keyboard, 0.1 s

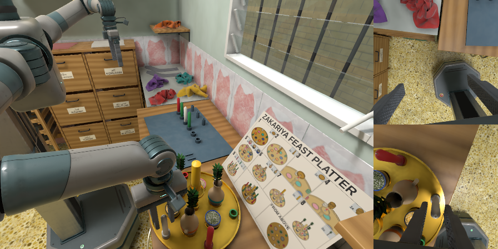R -67 533 280, 0 100 0, -90 0 -44, 34. L -400 308 1081, 0 100 0, 51 0 -86, 128. Base. Camera 633, 0 57 82, 100 0 0

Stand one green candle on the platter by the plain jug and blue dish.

R> r12
